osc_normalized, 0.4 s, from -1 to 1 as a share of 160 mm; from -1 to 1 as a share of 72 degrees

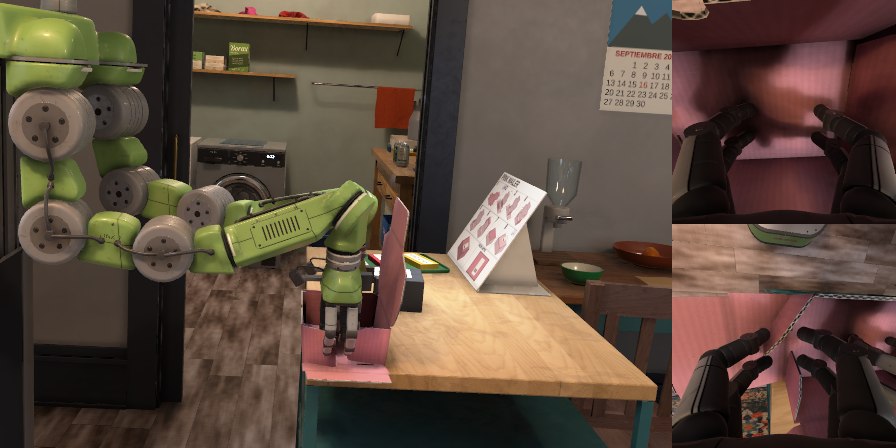R 547 -120 900, -1 17 -98, -8 98 17, 29, tips 18 -23 147, 18 23 146, -18 23 146, -18 -22 147. L 575 43 868, 0 0 -100, 9 100 0, 64, tips 18 41 147, 18 -39 147, -18 -44 147, -18 42 147. Base. Camera 459 -1463 1364, 5 98 -18, 100 -4 6

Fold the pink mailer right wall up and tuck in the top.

[-0.088, 0.199, -0.017, 0.036, 0.003, 0.065, 0.53, 0.000, 0.000, 0.000, 0.000, 0.000, 0.000, 0.000, 0.000, 0.000, 0.000, 0.000, 0.000, 0.002, 0.001, -0.001, 0.000, 0.000, 0.000, -0.15, 0.000, 0.000, 0.000, 0.000, -0.008, -0.001, 0.000, 0.008, -0.002, 0.000, -0.007, -0.002, 0.000, 0.000, 0.000]
